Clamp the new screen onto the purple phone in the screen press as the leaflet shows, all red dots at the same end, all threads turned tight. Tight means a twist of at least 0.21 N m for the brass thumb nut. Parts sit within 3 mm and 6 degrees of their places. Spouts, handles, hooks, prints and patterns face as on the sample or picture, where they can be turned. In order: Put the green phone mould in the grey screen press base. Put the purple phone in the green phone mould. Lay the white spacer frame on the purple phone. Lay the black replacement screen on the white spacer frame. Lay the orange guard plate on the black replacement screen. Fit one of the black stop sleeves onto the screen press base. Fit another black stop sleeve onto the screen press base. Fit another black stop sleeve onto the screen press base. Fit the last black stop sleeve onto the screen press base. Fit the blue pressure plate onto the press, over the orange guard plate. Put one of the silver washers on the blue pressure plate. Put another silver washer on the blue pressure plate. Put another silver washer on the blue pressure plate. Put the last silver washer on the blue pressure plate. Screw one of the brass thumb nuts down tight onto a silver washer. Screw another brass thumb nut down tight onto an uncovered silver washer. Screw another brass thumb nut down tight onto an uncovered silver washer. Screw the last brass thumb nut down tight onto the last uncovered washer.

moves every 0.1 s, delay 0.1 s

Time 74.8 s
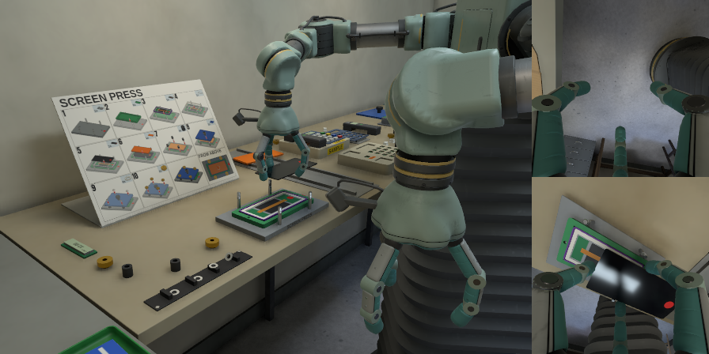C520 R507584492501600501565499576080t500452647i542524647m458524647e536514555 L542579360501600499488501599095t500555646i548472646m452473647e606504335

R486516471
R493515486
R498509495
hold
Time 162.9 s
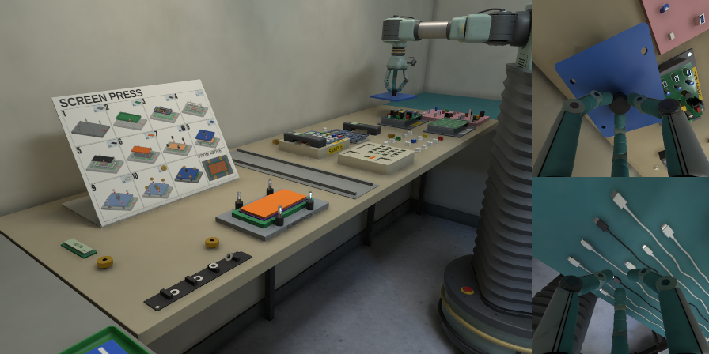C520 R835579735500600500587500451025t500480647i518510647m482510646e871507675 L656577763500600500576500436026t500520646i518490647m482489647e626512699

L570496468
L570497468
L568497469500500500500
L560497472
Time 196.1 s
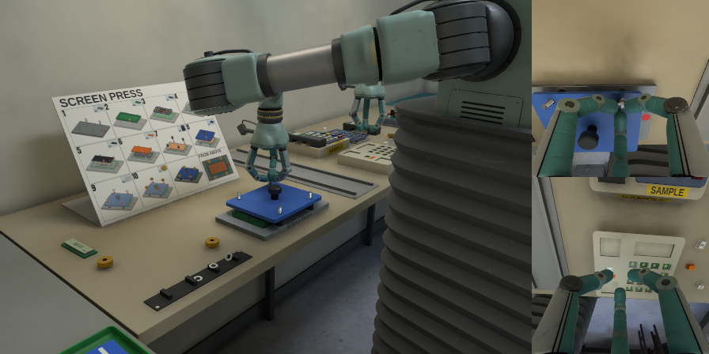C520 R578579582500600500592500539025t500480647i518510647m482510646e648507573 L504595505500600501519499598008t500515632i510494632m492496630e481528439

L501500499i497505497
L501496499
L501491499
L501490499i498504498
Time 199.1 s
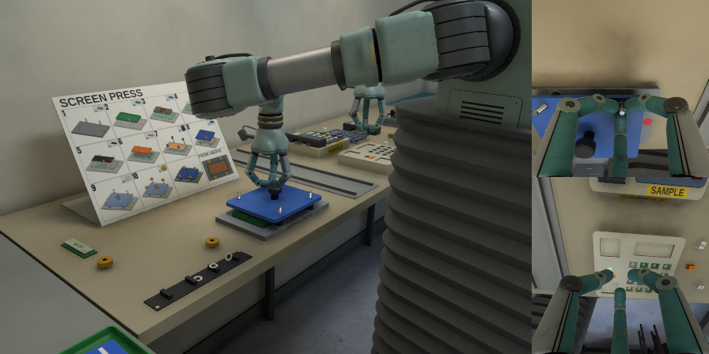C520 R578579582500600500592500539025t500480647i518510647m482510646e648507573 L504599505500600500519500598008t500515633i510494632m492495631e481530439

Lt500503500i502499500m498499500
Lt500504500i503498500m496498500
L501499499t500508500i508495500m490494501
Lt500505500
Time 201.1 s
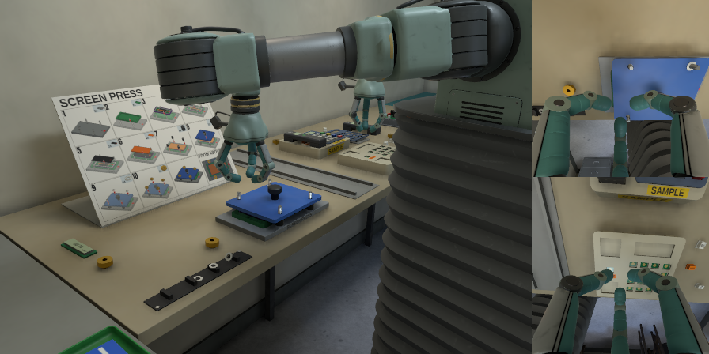C520 R578579582500600500592500539025t500480647i518510647m482510646e648507573 L491584472502600498519501598029t500523633i519489633m481489632e477518406

L474498431499500499500
L474498431499500499500
L474498430499500499500
L474499431499500499500
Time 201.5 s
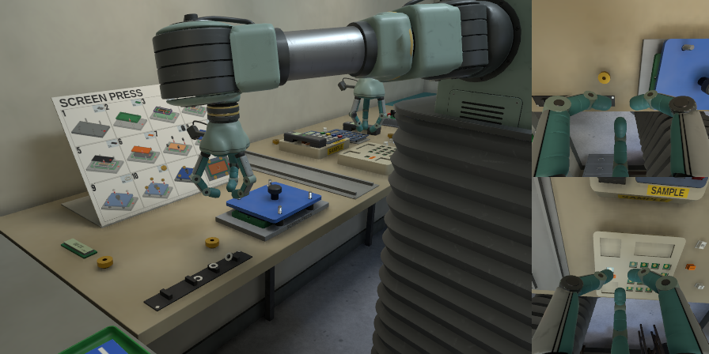C520 R578579582500600500592500539025t500480647i518510647m482510646e648507573 L481584448503600497519502598029t500523633i519489633m481489632e484513380

L474503432499500499500
L475510435499500499500
L479525444
L484537455
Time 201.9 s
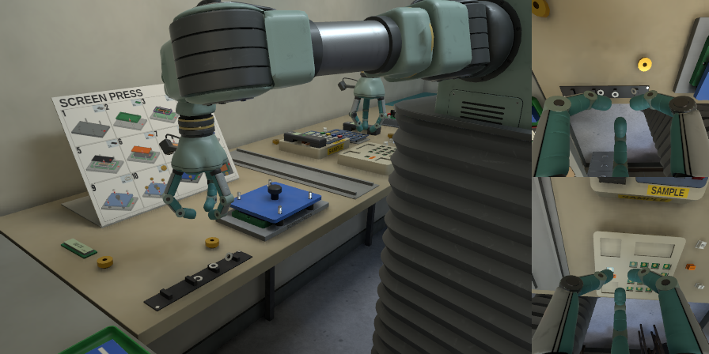C520 R578579582500600500592500539025t500480647i518510647m482510646e648507573 L472587427505600496519503598029t500523633i519489633m481489632e493510365

L491541471499500500500
L495537484
L499524494
hold
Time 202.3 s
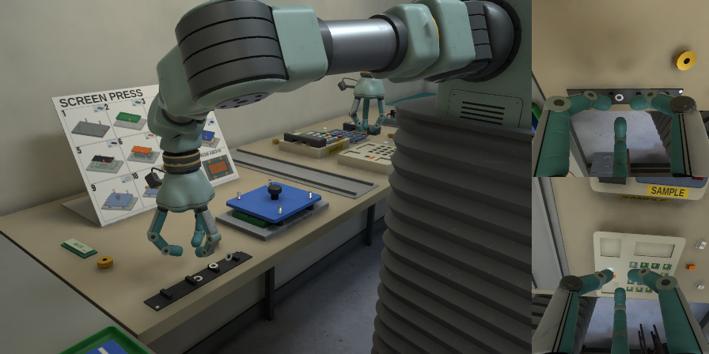C520 R578579582500600500592500539025t500480647i518510647m482510646e647507573 L469599420505600496519503598029t500523633i519489633m481489632e493510364

hold
hold
hold
hold
hold
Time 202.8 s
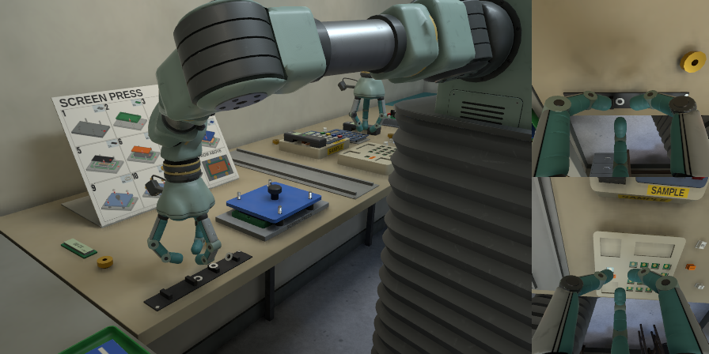C520 R578579582500600500592500539025t500480647i518510647m482510646e648507573 L469600420505600496519504598029t500523633i519489633m481489632e493511364

hold
L501498501
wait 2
L501501500t500508500i507496500m493496500
L502504500t500509500i508495500m492495500
L502507499
L502507499
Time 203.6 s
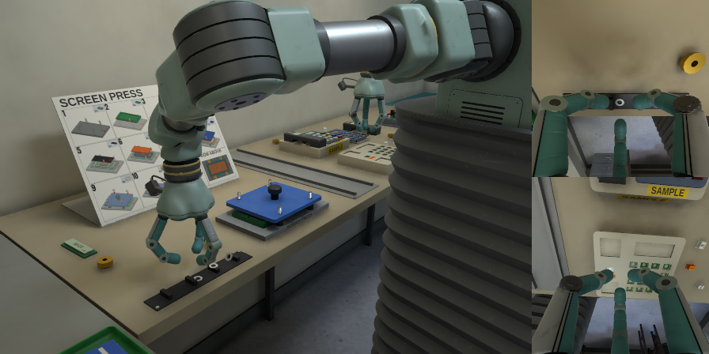C520 R578579582500600500592500539025t500480647i518510647m482510646e648507573 L470601420505600496519504598043t500530633i525485633m475485632e493511365

L501507499500499500500
L501508499
L501510500
L501512500
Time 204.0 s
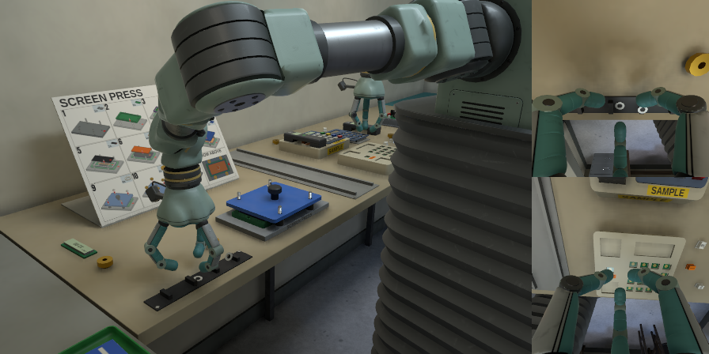C520 R578579582500600500592500539025t500480647i518510647m482510646e648507573 L470603420505600495518504598047t500532633i527484633m473484632e492511365

L502513500
L501512499
hold
L501503500
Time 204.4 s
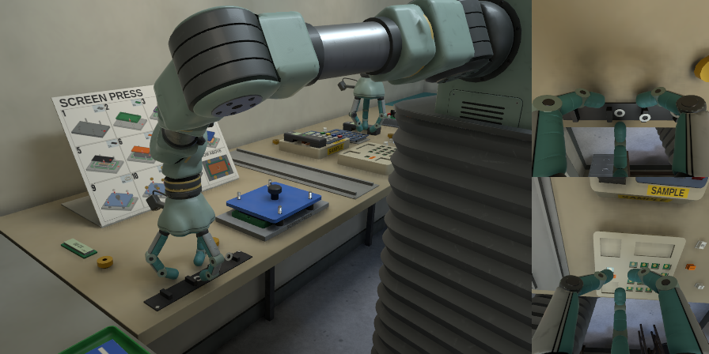C520 R578579582500600500592500539025t500480647i518510647m482510646e648507573 L470608420505600495518504598047t500532633i527484633m473484632e491513367

hold
L502499500
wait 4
Li500501500
hold
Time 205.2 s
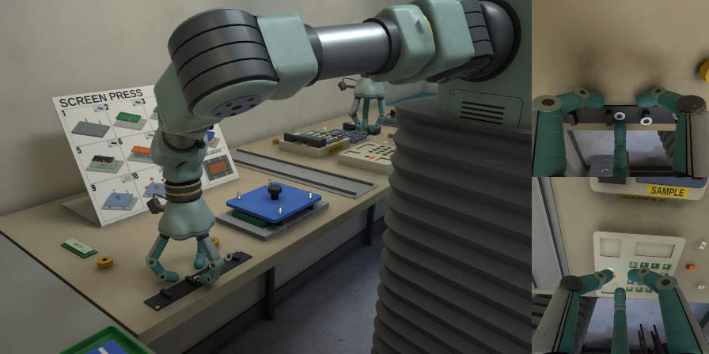C520 R578579582500600500592500539025t500480647i518510647m482510646e648507573 L470609420505600496518504598047t500532633i527484632m473484632e491513367

hold
L501499500t500496500i496502500m504503500
L500499501500500499500
L499499502i496502500
L499499502499500499500t500494500i496502500m504502500
L499499502499500499500i496502500m504502500
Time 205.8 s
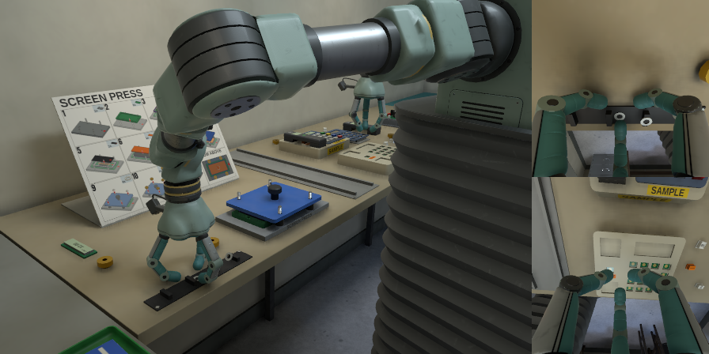C520 R578579582500600500592500539025t500480647i518510647m482510646e648507573 L469609420506600495518504598039t500528633i523486632m477487632e491513367

L499499502499500499500i496502500
L499499501499500499500t500497500i496502500m504502500
L500499500499500499500t500497500i496503500
Lt500497500i496503500m504502500
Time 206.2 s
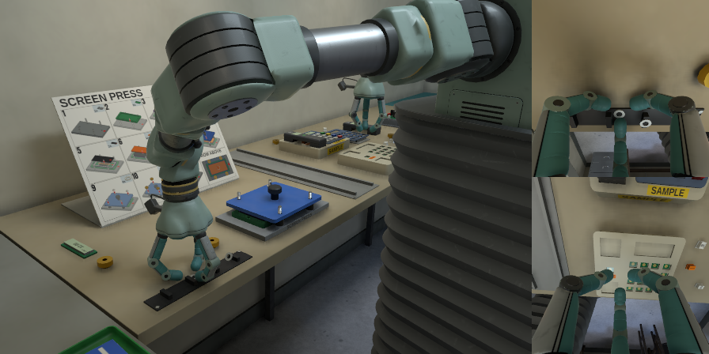C520 R578579582500600500592500539025t500480647i518510647m482510646e647507573 L469609421507600494518504598028t500522633i519489632m481489632e490514369

Lt500497500i496503500
Lt500497500i496502500m504502500
Lt500496500i496502500m503502501
Lt500496500i496502500m503502501
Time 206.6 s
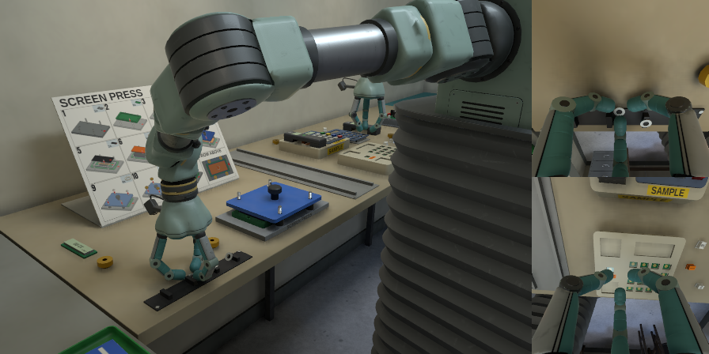C520 R578579582500600500592500539025t500480647i518510647m482510646e647507573 L469609421508600494518505598018t500518632i513492632m485491632e490514369

Lt500496500i496502500m503502501
Lt500496500i496502500m504502500
L501498500t500496500i501500500m499500500
L501494500t500498500i501499500
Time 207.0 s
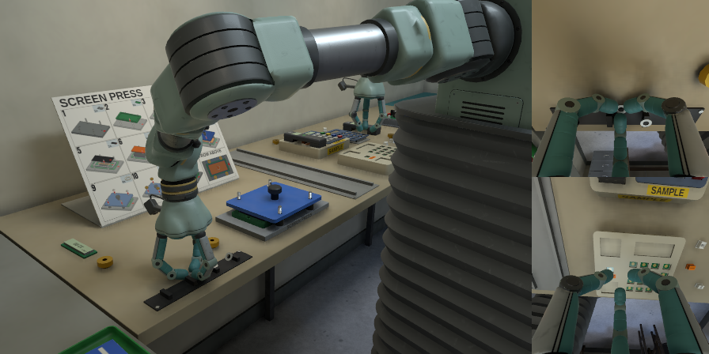C520 R578579582500600500592500539025t500480647i518510647m482510646e647507573 L469609420508600494518505598011t500513633i511494633m488493632e490514369

L501486500t500499499i497502498m503502499
L501471500t500499498i495503497m505503498
L503457501t500499498i494503497m505503497
L508445506t500498501i499501501m501501501
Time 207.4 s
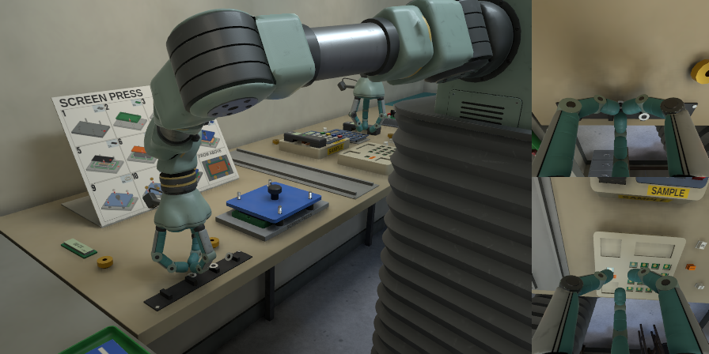C520 R578579582500600500592500539025t500480647i518510647m482510646e648507573 L469604421507600494518505598005t500511631i508495631m490495631e491513368

L514440514t500497502i498501502m502501502
L526449528500500501500i498501502m502501502
L537463541501500501500t500495500i497502501m504502501
L546478551501500502500t500495500i497502500m504502500
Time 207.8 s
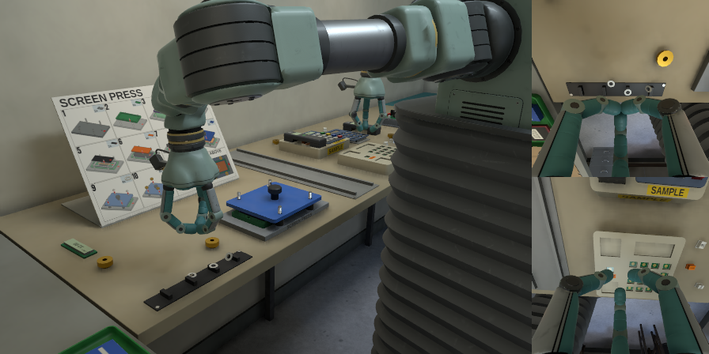C520 R578579582500600500592500539025t500480647i518510647m482510646e648507573 L473587426507600494518505598001t500509633i506496633m492496633e493510365

L550489556t500498499i498501499m502501499
L551495557502500502500t500496497i495503496m504502496e474511547
L552497557m505503496
L552498557502500502500m505503497
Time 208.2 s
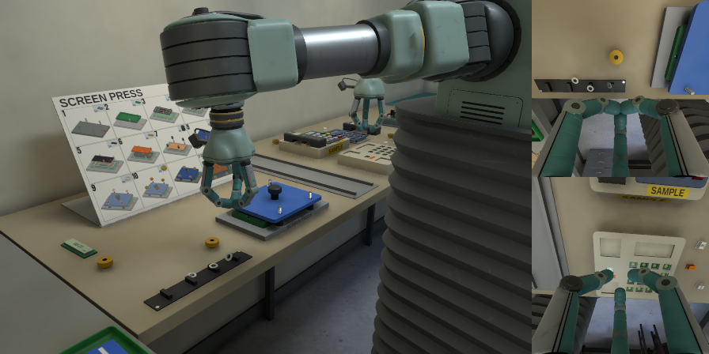C520 R578579582500600500592500539025t500480647i518510647m482510646e647507573 L488584443505600495518504598000t500507634i506496634m493496633e487513374

L552498557
L553499557502500502500
L553499558
L553499558502500502500
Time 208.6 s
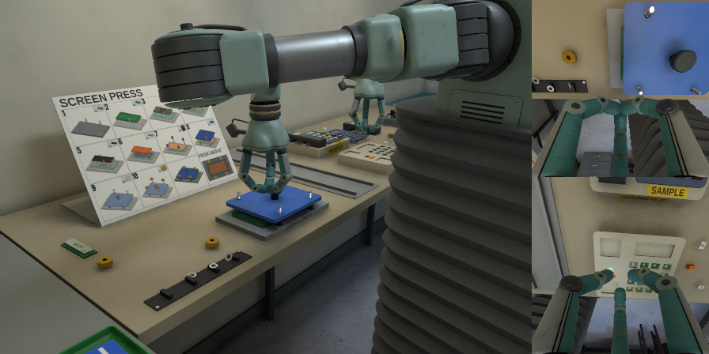C520 R578579582500600500592500539025t500480647i518510647m482510646e647507573 L504584461503600497518502598000t500507634i506496634m493496633e479517394

L552499557502500502500
L550504555
L545510550502500501500
L534519536m504502498
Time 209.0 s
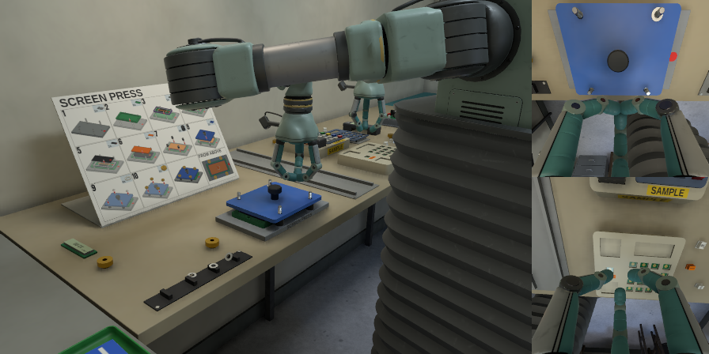C520 R578579582500600500592500539025t500480647i518510647m482510646e648507573 L520585479501600499518501598000t500507634i506496634m493496633e477522421

L521524521
L510520509
hold
Li496504497m503502498
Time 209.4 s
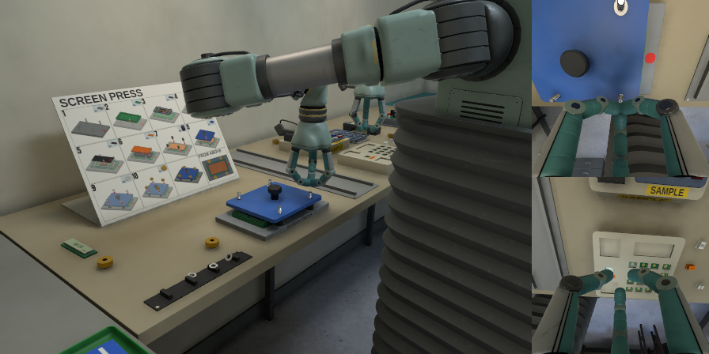C520 R578579582500600500592501539025t500480647i518510647m482510646e648507573 L527591487500600499518501598000t500507634i506496634m493496633e480529435

hold
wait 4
L500499499
hold
L500499499
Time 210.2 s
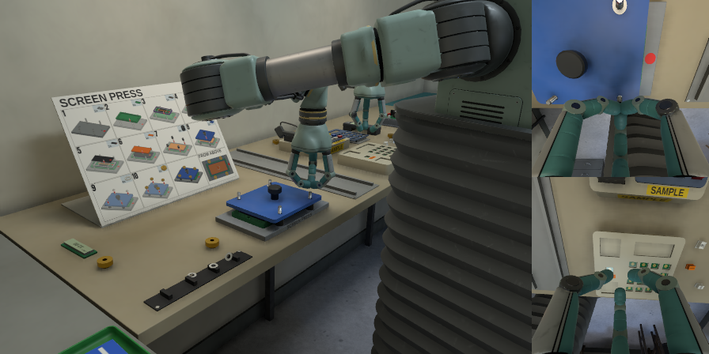C520 R578579582500600500592500539025t500480647i518510647m482510646e648507573 L527592487501600500518500598000t500507634i506496634m493496633e480529435

hold
Li497504497
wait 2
L499488497t500499498i499502497m501501498
L495477492t500507500i506498499m494497499
L483473480t500515500i514493500m486493500
L471476466t500517501i516492500m485492500
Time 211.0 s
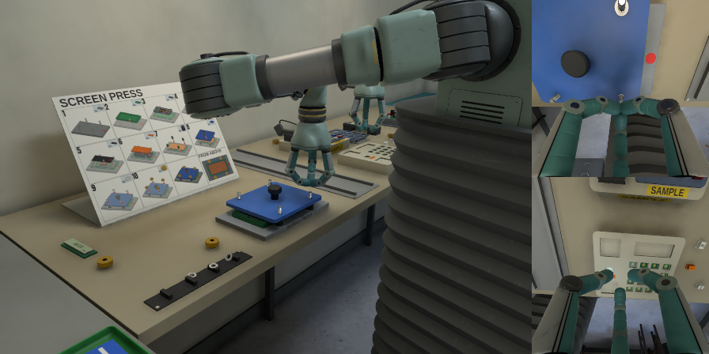C520 R578579582500600500592500539025t500480647i518510647m482510646e648507573 L526588486500600500518500598005t500511633i509495632m490495632e479526432

L461485454499500499500t500511500
L455491447t500504499
L452496444i502498500m499498500
L451498444498500499500m500499500
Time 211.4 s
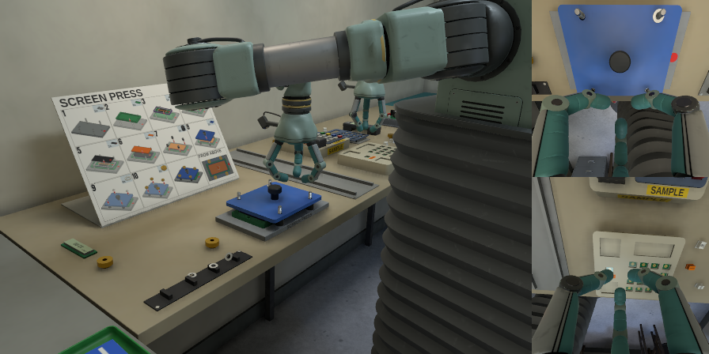C520 R578579582500600500592500539025t500480647i518510647m482510646e648507573 L514584473501600499518500598035t500525633i522488633m478488632e477520409

L451498444
L452498444498501499500i499500500
L452498444499501499500
L452498444499500499500
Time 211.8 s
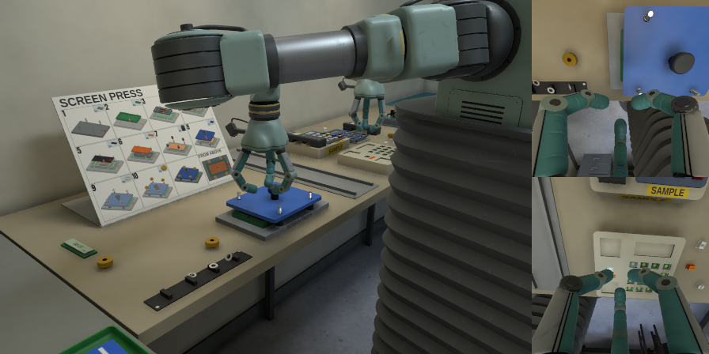C520 R578579582500600500592500539025t500480647i518510647m482510646e648507573 L498584455503600498519502598035t500525633i522487633m478487632e482515386

L451499444499500499500
L451499444498500499500
L452503445
L454510447499500499500
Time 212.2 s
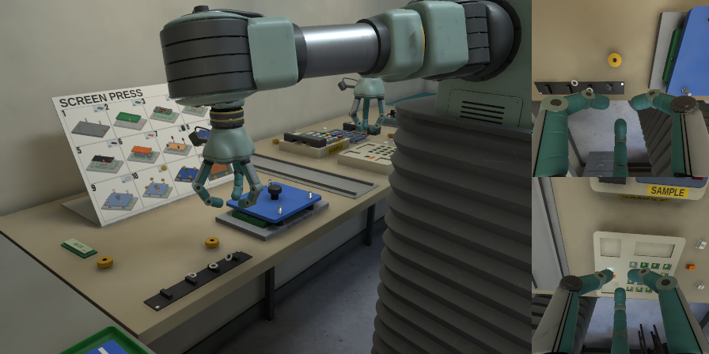C520 R578579582500600500592500539025t500480647i518510647m482510646e648507573 L484584440504600497519503598034t500525633i522488633m478487632e488512373

L461524454499500499500
L469537464
L481541477
L490537487
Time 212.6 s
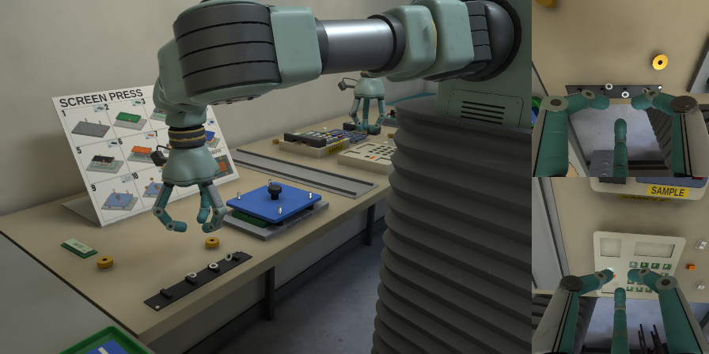C520 R578579582500600500592500539025t500480647i518510647m482510646e648507573 L470590425506600496519503598034t500525633i522488633m478487632e492510365

L497524495
L500512498
hold
hold
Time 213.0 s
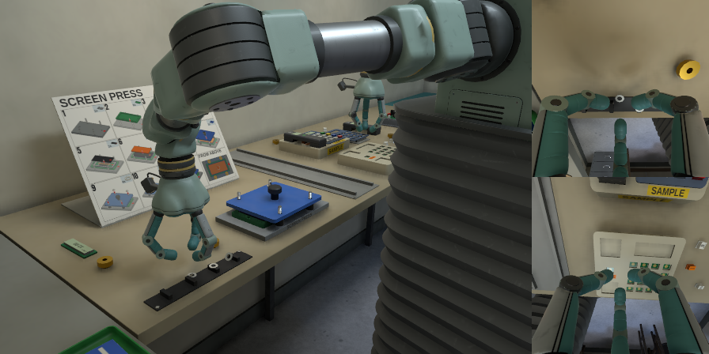C520 R578579582500600500592500539025t500480647i518510647m482510646e648507573 L467600422506600495519504598034t500525633i522488633m478487632e492511366

hold
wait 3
L502498501
hold
hold
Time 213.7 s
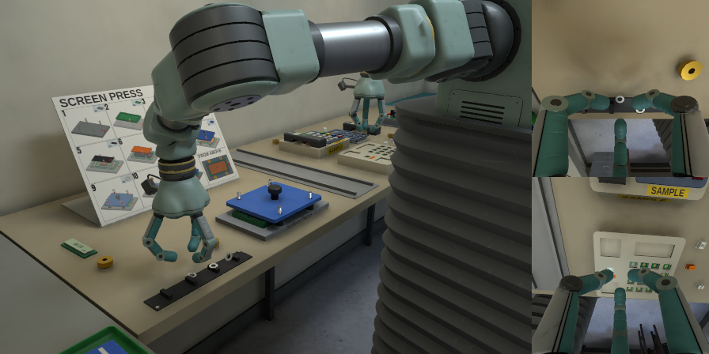C520 R578579582500600500592500539025t500480647i518510647m482510646e648507573 L468600422506600495519504598034t500525633i522488633m478487632e492511366

hold
hold
L501507498
L501514497499500500500
L502519497
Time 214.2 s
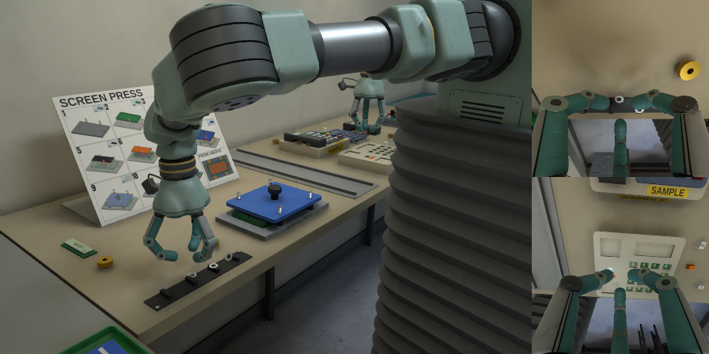C520 R578579582500600500592500539025t500480647i518510647m482510646e648507573 L468600422505600495519504598034t500525633i522488633m478487632e491511366

L502518498
L501516499
L501513499
hold
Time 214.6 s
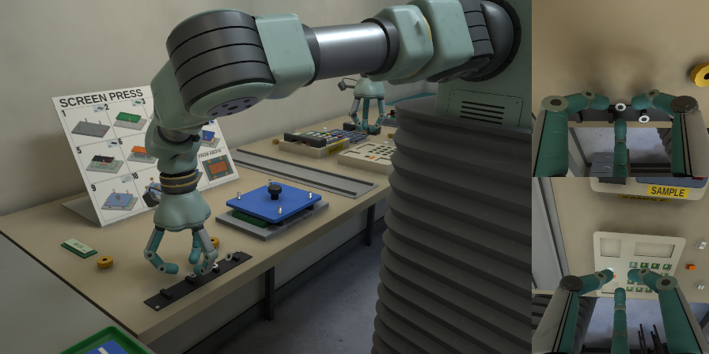C520 R578579582500600500592500539025t500480647i518510647m482510646e648507573 L468607421506600494519505598034t500525633i522488633m478487632e490513368

hold
L502500500
hold
hold
hold
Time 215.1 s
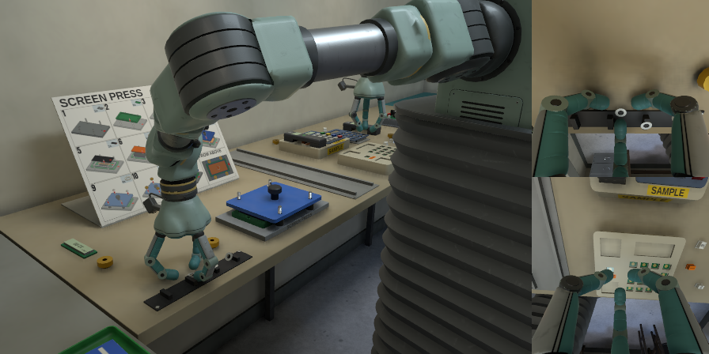C520 R578579582500600500592500539025t500480647i518510647m482510646e648507573 L468609421506600494519505598034t500525633i522488633m478487632e490514369

Lt500496500i496502500m503502500
L502499499t500495500m504502500
L503499498500500499500i496502500
Lt500497500i496502500m504502500
L503499498499500499500t500497500i496502500m504502501
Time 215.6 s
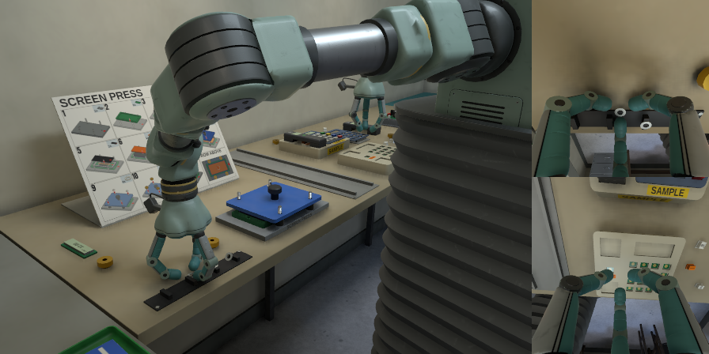C520 R578579582500600500592500539025t500480647i518510647m482510646e648507573 L468609421506600494519504598026t500520633i518490633m481489632e490514369

Lt500497500i496503500m504502501
L502499499t500496500i496503500m504502501
Lt500496500i496503500m504502500
L501499500t500496500i495502500m504502500
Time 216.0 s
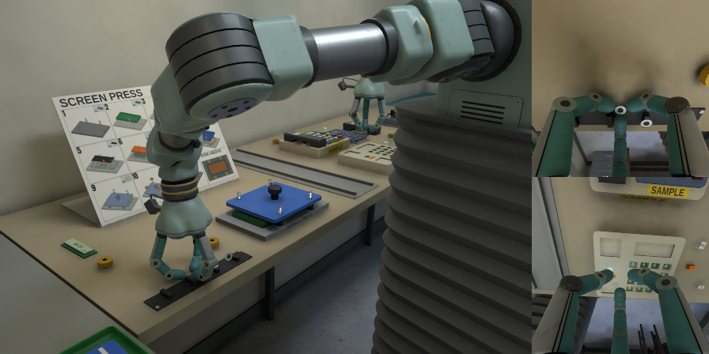C520 R578579582500600500592500539025t500480647i518510647m482510646e647507573 L469609420507600493519505598017t500517633i514492633m485492632e490514369

L501499500500500500500t500496500i495502500m504502501
Lt500496500i495502500m501501501
L501498500t500499499i498501498m501501499
L501494500t500498498i495502496m504502497
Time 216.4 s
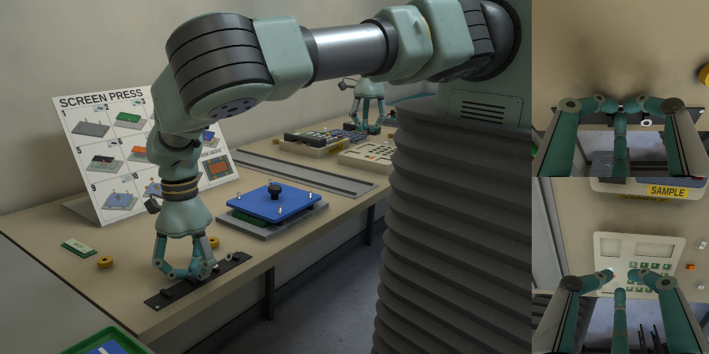C520 R578579582500600500592500539025t500480647i518510647m482510646e647507573 L469609420507600493519505598009t500512633i510494634m488493633e490514369

L501487500m505503496
L501472500t500498498
L503457501
L508445506
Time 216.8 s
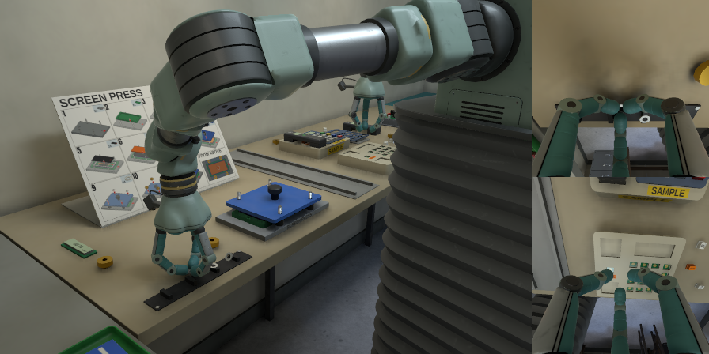C520 R578579582500600500592500539025t500480647i518510647m482510646e648507573 L468604420507600493519505598009t500513632i509495632m488493632e491512367

L515440514
L526449528501500501500
L537462541
L545478550501500502500
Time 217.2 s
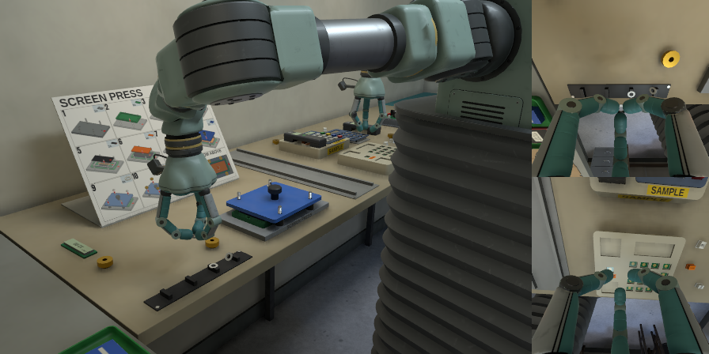C520 R578579582500600500592500539025t500480647i518510647m482510646e648507573 L472589424507600494519505598009t500513632i509495632m488493632e493510365

L550489555
L552495557501500502500
L553498557502500502500e473510555
L553499557e474510562
